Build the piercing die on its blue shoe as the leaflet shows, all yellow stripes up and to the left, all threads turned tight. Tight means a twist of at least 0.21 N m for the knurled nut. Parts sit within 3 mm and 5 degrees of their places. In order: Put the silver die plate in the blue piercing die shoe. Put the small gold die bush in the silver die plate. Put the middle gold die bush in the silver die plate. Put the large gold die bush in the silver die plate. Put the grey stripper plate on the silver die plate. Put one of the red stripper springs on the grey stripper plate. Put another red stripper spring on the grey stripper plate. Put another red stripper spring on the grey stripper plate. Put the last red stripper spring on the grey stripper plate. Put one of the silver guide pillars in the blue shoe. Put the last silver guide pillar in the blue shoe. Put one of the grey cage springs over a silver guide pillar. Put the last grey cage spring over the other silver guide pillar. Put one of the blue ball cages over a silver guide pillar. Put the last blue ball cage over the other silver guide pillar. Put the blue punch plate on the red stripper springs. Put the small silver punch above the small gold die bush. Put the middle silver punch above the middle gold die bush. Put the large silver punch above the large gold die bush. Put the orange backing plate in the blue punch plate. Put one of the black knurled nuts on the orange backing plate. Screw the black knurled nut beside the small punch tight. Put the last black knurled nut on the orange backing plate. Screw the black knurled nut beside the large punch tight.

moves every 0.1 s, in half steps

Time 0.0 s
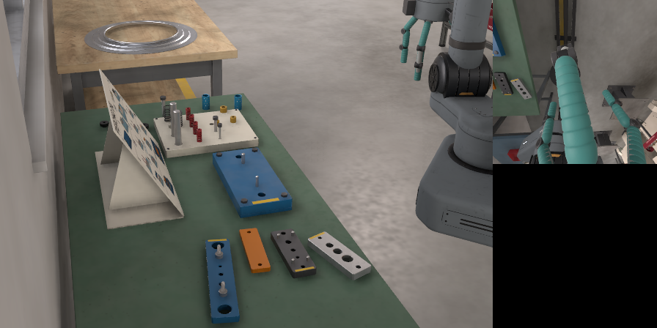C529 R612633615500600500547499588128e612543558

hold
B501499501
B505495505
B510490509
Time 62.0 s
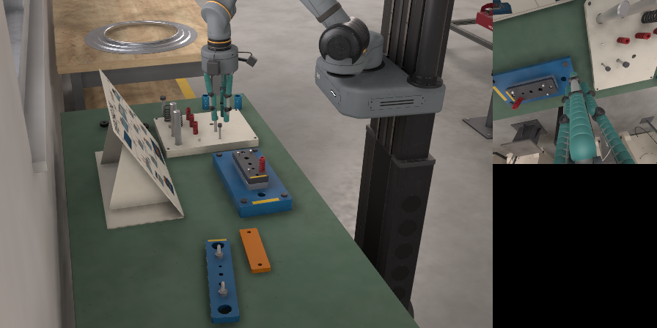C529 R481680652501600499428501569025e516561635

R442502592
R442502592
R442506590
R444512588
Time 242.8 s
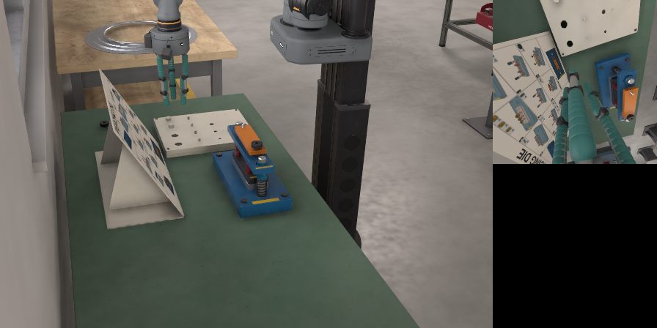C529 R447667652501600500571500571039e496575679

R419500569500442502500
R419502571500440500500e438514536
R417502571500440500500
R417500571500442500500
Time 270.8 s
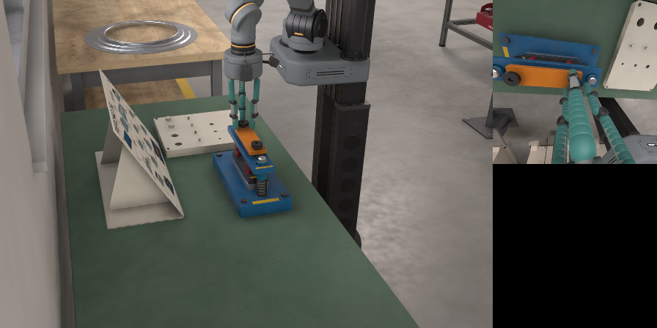C529 R498676631500600500405500531037e524574675

R500500502500396500500
R498500500500396500500
R500500500500396500500
R500500500500396498500
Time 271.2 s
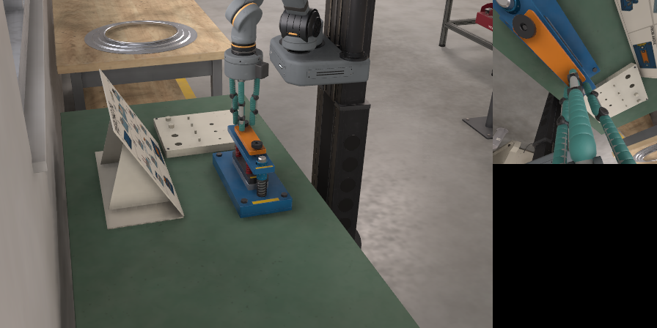C529 R498676631500600500411500454037e522573675

R500500500500396498500
R500500500498396500500
R500500500498396500500
R500500500500396500500e494500502
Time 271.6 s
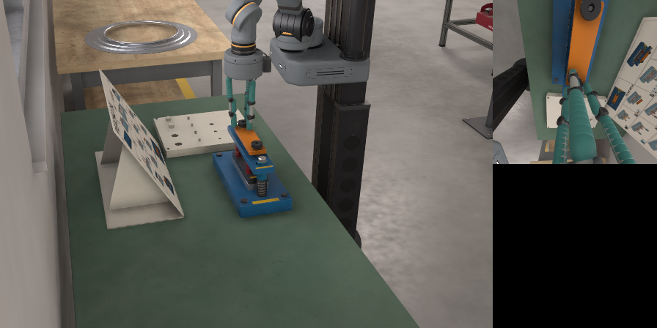C529 R498676631500600500471500404037e519572676

R500500500500396500500
R500500500500398500500
R498500500500404500500
R498500502500440498500
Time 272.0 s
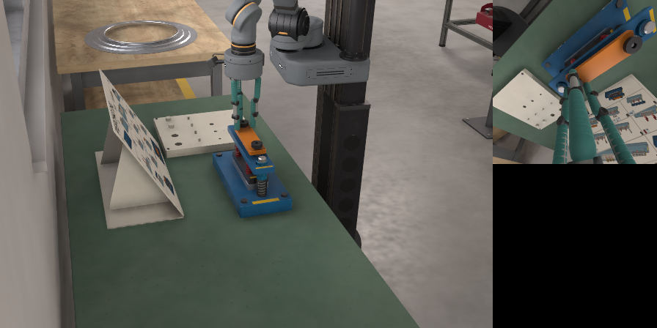C529 R497676631500600500541500409037e517572677

R500500500500480498500
R502500500500498500500
hold
R500500500500500500489
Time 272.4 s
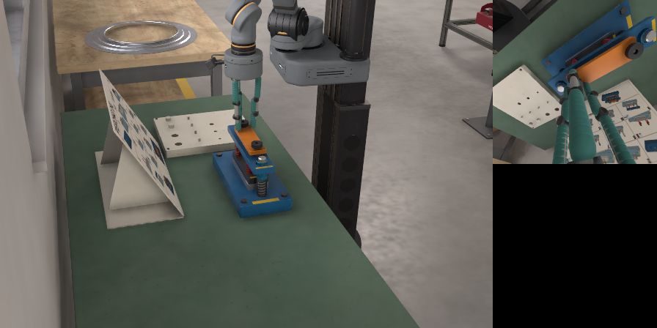C529 R498676631500600500545500411037e517572677

hold
hold
hold
hold
